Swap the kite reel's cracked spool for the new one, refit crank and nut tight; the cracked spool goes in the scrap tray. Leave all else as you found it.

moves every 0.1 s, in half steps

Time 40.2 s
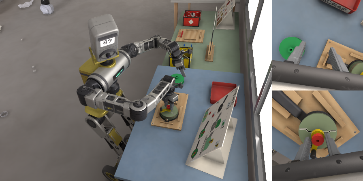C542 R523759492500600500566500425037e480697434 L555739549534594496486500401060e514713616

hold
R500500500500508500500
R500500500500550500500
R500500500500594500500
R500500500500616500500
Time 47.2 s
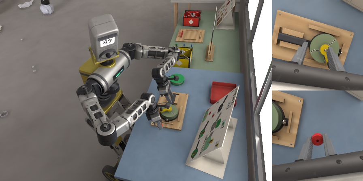C542 R505751446527596492513488402027e446692398 L526749496533594494474502403049e539710567

R463530407504534482500 L468510446500504502500e507468438
R477538443501520488500 L483506474e502486470
R490540479500508496500
R498526498
R502510500
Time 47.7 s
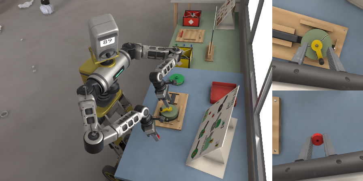C542 R501759436532594490500489401027e431697393 L523750491532594493473502404049e540706558

R500502500
hold
L500502500
L500516500500502498500e502494502
L498532498500504496500e502488498
L500540500501504494500e500498498
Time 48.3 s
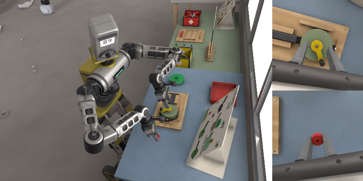C542 R501760436532594490500489401027e431697393 L523753491533594493472502404049e540705558

L500540500
L498536500500502498500
L498530500
L500520500
L500512500
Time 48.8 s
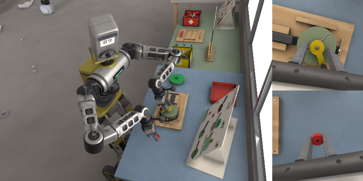C542 R501759436532594490500489401027e431697393 L523762491535593492470503405049e539708558

hold
hold
L500500500500500500460
L500500500500500500460
L500500500500500500460
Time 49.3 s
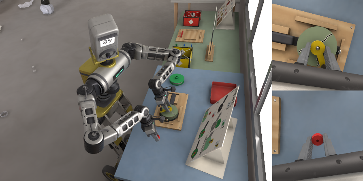C542 R501759436532594490500489401027e431697393 L523762491535593492470503405033e539709558

L500500500500500500490
L500500500500500500490
L500500500500500500490
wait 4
L500476500
L506454503
L529446513
L557452527
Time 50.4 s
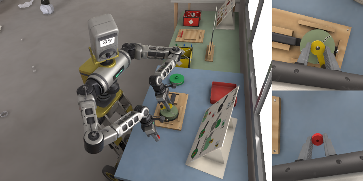C542 R501759436532594490500489401027e431697393 L525755492536593492470503405033e540705560

L586476542500502500500
L605502551500504500500
L614516556500504500500
L616518556
L616518556500502500500e482494566
